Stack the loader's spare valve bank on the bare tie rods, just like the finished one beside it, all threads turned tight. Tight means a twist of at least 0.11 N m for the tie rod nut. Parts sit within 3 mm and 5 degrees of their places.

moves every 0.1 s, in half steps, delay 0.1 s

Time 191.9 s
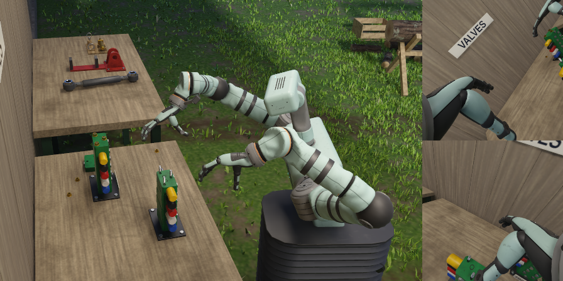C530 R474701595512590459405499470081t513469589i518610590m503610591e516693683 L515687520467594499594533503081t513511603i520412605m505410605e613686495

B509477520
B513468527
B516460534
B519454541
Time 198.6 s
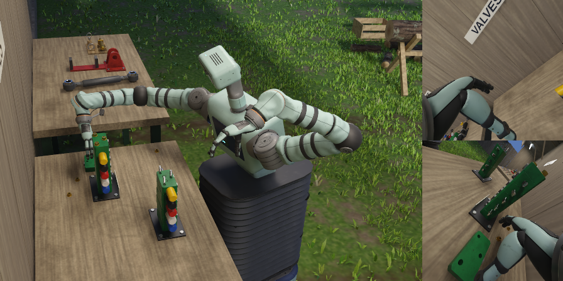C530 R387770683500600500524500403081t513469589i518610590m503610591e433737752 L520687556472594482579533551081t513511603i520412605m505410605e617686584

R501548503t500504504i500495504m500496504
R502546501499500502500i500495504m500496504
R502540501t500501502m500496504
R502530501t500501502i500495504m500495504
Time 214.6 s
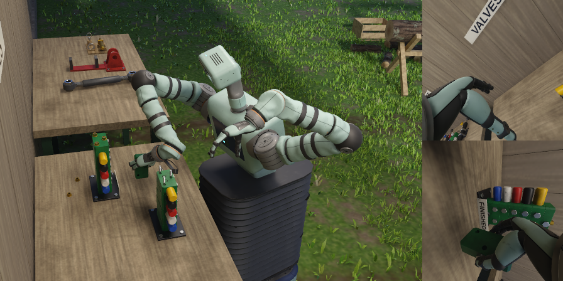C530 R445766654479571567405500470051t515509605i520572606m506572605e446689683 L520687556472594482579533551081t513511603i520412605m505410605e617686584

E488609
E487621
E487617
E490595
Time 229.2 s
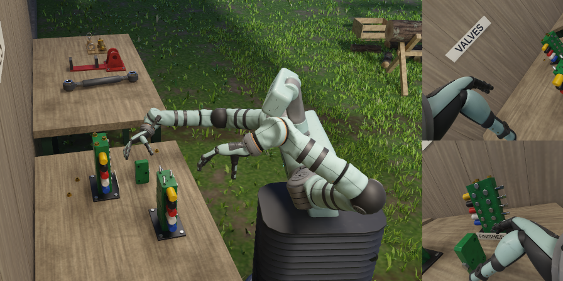C530 R440765671526547416405500470081t513490603i520589604m506590606e523749727 L514687532467594498594533504081t513511603i520412605m505410605e612686508

hold
R502498499
hold
hold
hold
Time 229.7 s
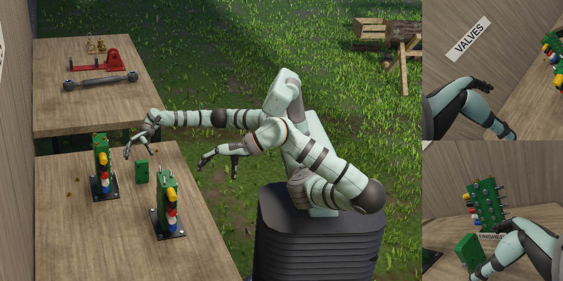C530 R440765671526547416405500470081t513490603i520589604m506590606e523749727 L514687532467594498594533504081t513511603i520412605m505410605e612686508

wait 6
R508506485t500505502i500499501m500498500
R513516471t500510502i500495501m500495500
R513522465t500509501
R513522465i500494500m500496500
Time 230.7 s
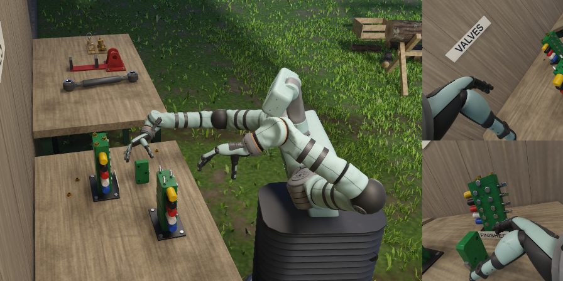C530 R441767668526547416405500470081t513493604i520587605m506588605e524750727 L514687532467594498594533504081t513511603i520412605m505410605e612686508

R513522465t500503500i500495500m500496500
R513522467t500504500i500495500m500496500
R513518471t500505500i500495500m500496500
R510512478i500495500m500495500
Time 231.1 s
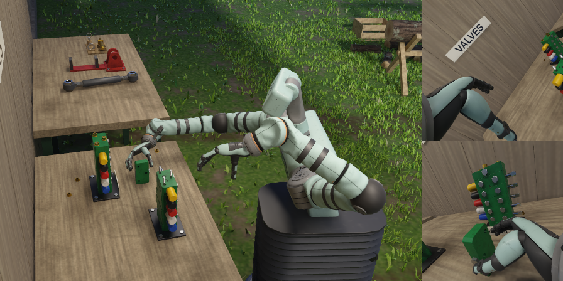C530 R443773660526547416405500470068t513501605i520580605m506583605e524754725 L514687532467594498594533504081t513511603i520412605m505410605e612686508

R505504490t500504500i500495500m500495500
Rt500504500i500495500m500495500
Rt500504500i500495500m500495500
Rt500499500i500495500m500495500
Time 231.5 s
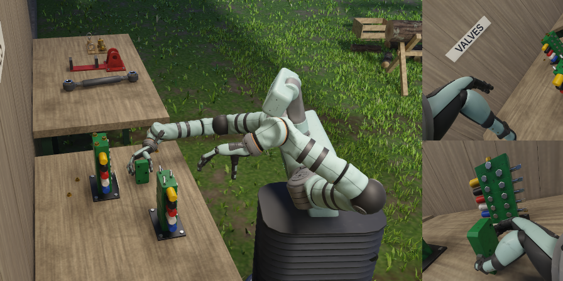C530 R444775657526547416405500470058t513505605i520574605m505577605e525756725 L514687532467594498594533504081t513511603i520412605m505410605e612686508

R502496499i501500500m500495500
Rm500495500
Rm500495500
Rt500512500i499494500m500495499
Rt501525497i499487499m500489497
Rt502534493i498482498m499484496
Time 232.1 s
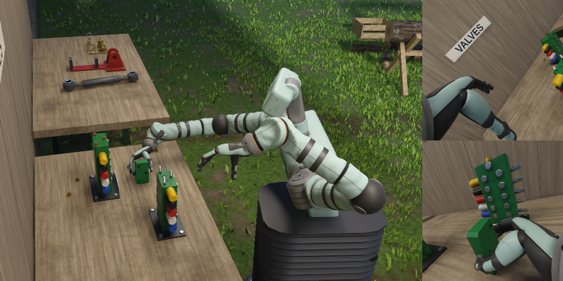C530 R444775657526547416405500470053t513506605i520571605m505571605e525756725 L514687532467594498594533504081t513511603i520412605m505410605e612686508

hold
Rt502533493i499482498m499482496
R502496501499500498500m500482496
R502496499
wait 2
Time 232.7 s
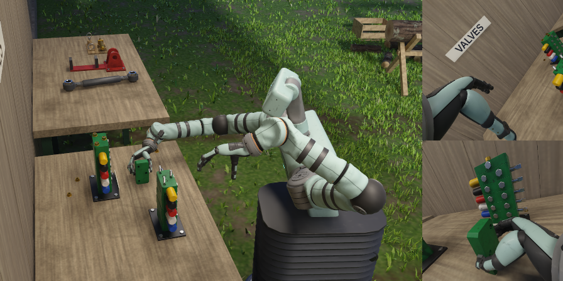C530 R444775657527547416405501470051t512507605i520570605m505571605e524756725 L514687532467594498594533504081t513511603i520412605m505410605e612686508

hold
R502480501
R504462499
R503444495502496501500t506534493
R505432490509492504500
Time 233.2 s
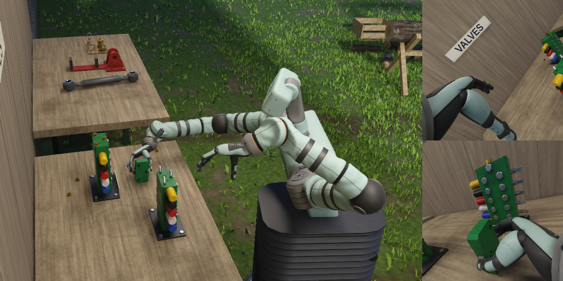C530 R444772657527547416405501470051t509507605i520570605m505571605e524754725 L514687532467594498594533504081t513511603i520412605m505410605e612686508

R508428479518488503500
R509430466526484503500e465434481
R510432455530484504500e462428469
R514432446533484505500t507534492i498483497e464430461
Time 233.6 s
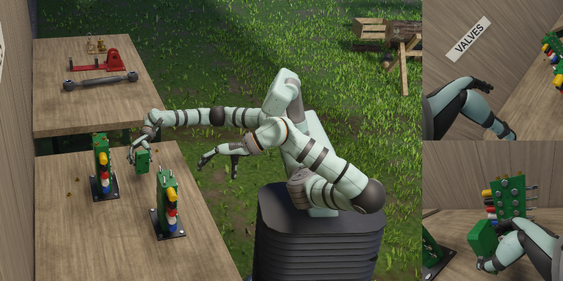C530 R445759652533558425408504462051t510507605i520570605m505571605e519743724 L514687532467594498594533504081t513511603i520412605m505410605e612686508

R518430441533484505500e465430452
R522434440533486507500e468432447
R524432437534488509500e473430443
R525436436536490508500e478430438
